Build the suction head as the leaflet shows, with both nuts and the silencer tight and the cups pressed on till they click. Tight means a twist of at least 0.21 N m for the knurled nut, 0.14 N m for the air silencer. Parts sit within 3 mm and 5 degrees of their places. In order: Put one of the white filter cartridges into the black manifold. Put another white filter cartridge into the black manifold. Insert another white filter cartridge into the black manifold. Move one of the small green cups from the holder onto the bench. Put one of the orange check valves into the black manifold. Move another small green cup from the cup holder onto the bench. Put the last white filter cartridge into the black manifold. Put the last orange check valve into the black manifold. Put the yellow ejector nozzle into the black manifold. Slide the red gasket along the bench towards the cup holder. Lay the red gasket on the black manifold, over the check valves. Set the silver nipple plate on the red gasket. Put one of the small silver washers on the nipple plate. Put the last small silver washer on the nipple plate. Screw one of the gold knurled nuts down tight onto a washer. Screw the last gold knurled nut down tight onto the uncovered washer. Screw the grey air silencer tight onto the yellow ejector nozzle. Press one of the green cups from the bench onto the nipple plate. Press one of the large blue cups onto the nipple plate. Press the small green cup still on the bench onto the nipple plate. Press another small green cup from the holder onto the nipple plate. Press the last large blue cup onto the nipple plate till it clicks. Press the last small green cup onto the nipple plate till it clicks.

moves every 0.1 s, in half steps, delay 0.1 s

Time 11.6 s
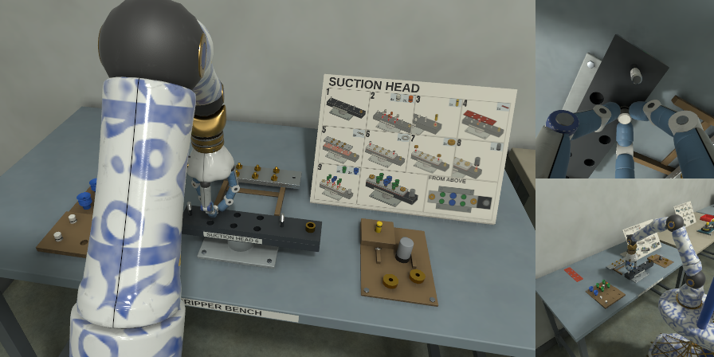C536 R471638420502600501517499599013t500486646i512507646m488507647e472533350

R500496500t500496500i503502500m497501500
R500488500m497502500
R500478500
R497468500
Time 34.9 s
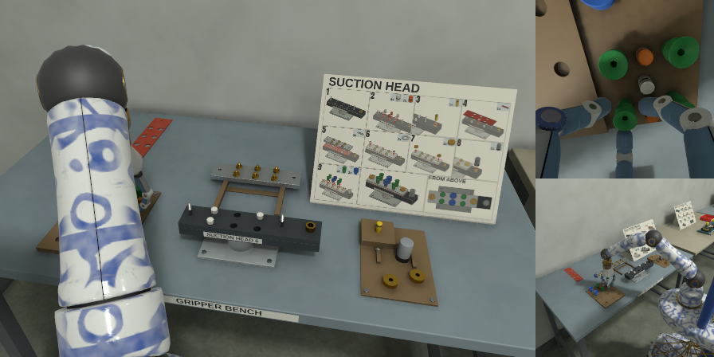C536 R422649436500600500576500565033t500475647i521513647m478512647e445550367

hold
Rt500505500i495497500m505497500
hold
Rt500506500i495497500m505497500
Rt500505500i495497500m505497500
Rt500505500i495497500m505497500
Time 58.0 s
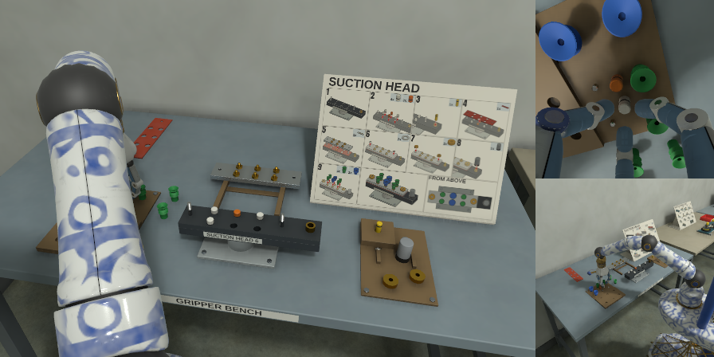C536 R416648443500600500586500550025t500479646i517510646m482510646e441557371

R500518500t500504499i495497498m505497498
R500510500t500498501i503502502m497502502
Rt500502499i498498499m502499499
Rt500498501i504502502m497502502
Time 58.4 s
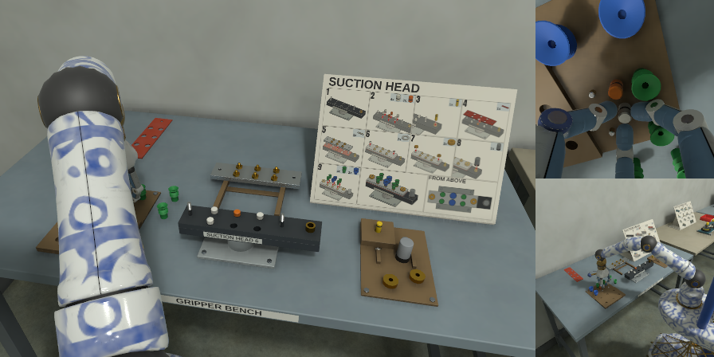C536 R416651443500600500586500550019t500482645i514509645m485509645e441558371

hold
hold
Rt500503501i497498501m503498501
hold
Rt500505500i495497500m504497500
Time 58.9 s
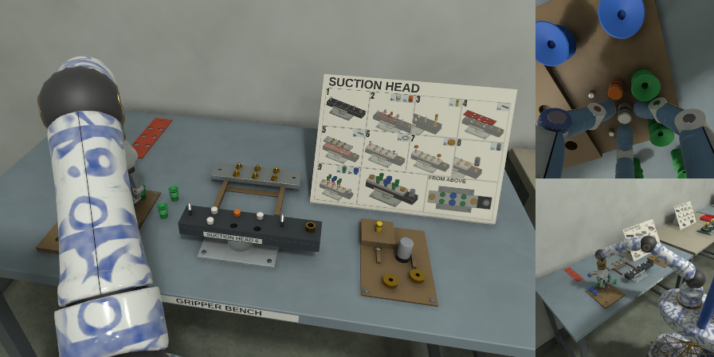C536 R416651443500600501586500550022t500481646i517510647m484510647e441558371

Rt500505500i495497500m505497500
Rt500505500i495497500m505497500
Rt500503500i497498500m503499500
R500496500t500504497i494497496m506497496
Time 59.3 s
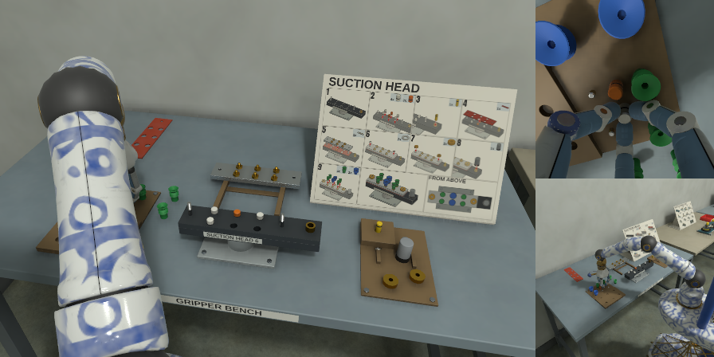C536 R416651443500600501586500550011t500486647i512507648m488507648e441558371

R500490500t500508495i489494493m511494493
R500482500t500511494i485492490m514492490
R503472500t500510495m513492492
R508458496500498500500i487492492
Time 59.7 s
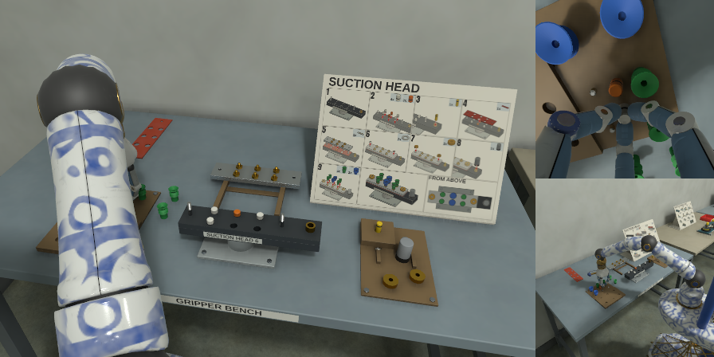C536 R416649443500600501586500550009t500487646i511506647m489506647e441558371

R519444491500496500500i487493492
R540436482500494500500
R562436473497494500500
R578444465497492500500
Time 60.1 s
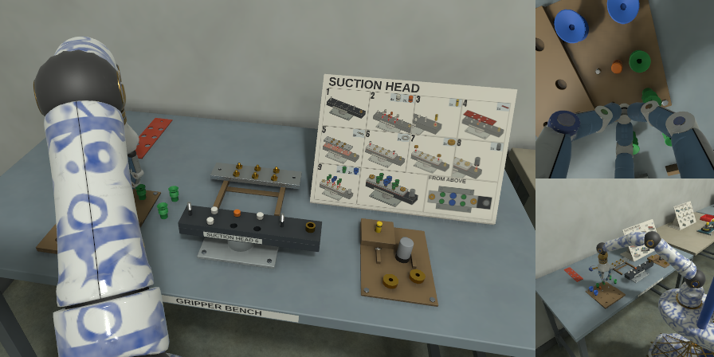C536 R421638441500600501585500553009t500487646i510506646m489506646e444550367

R587452462498490499500
R592462458498490499500
R596470456498490499500
R598478457498492499500
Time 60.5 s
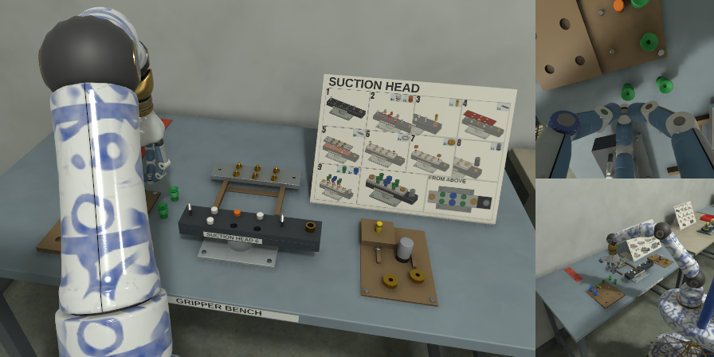C536 R438628433500600501581500558009t500487646i510506646m489506646e454539357

R596482456497492500500
R597488455497490500500
R599492456498490499500
R599498456498490499500
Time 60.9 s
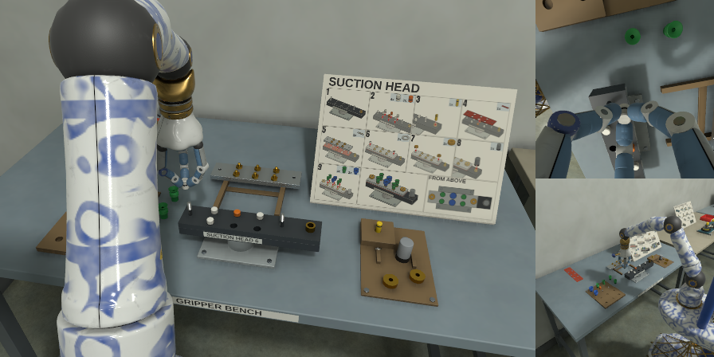C536 R459624424499600500577500564009t500487646i510506646m489506646e462531348

R596504456498490499500
R595512458498492499500
R592520458498494499500
R576528467498494499500
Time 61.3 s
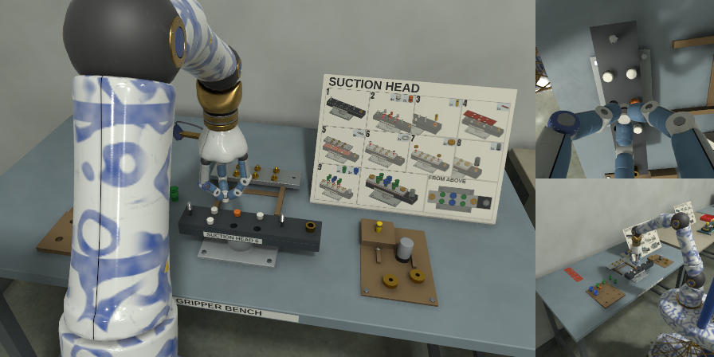C536 R480625414500600500572500569009t500487646i510506646m489506646e469528341

R556534474
R533532485500498500500
R516528492
R505516496
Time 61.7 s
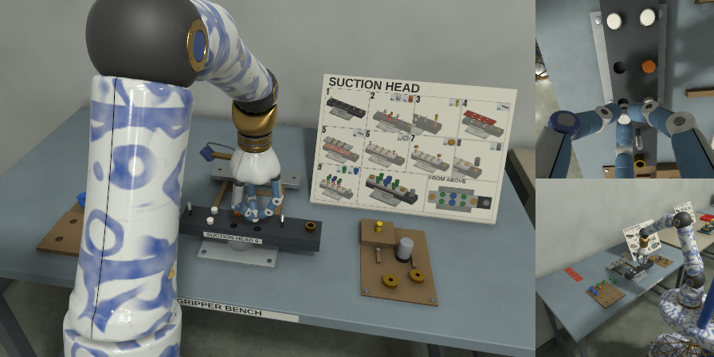C536 R493631408500600500570500571009t500487646i510506646m489506646e473528341

hold
hold
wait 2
R500502500
R498506499500500497500
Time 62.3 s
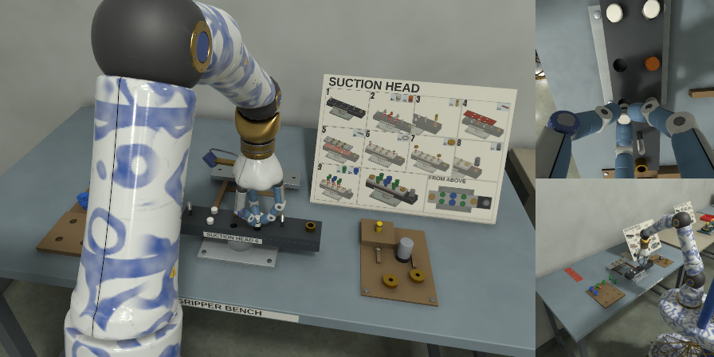C536 R494633408500600500570500571009t500487646i510506646m489506646e474528342

R498508499
R499508502
R502508501
R500508500
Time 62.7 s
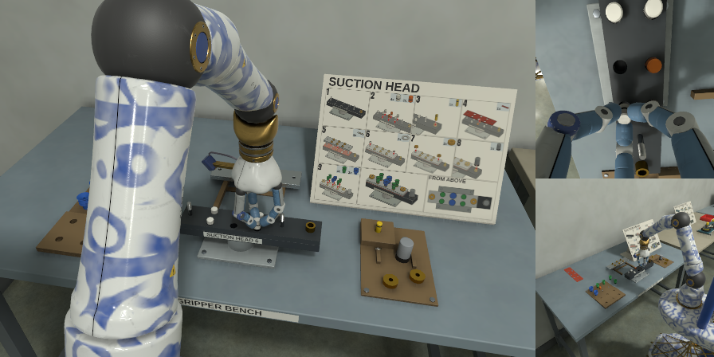C536 R494635408501600500570500571009t500487646i510506646m489506646e473529342

R500508500
R500508500
R500508500
R500508500
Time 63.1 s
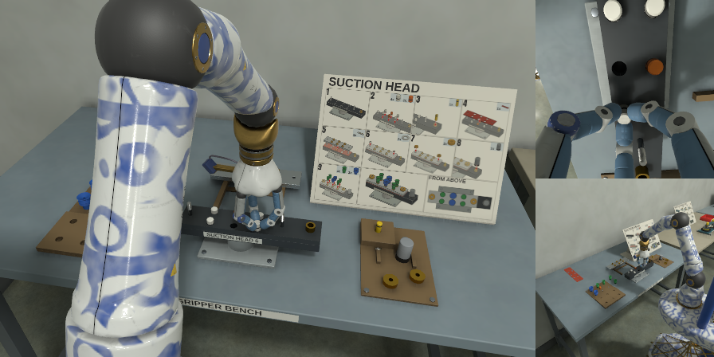C536 R494637408501600500570500571009t500487646i510506646m489506646e474529343

R500506500
hold
hold
R500500500t500508496i491494495m510494495
Rt500503499i497498499m503498499
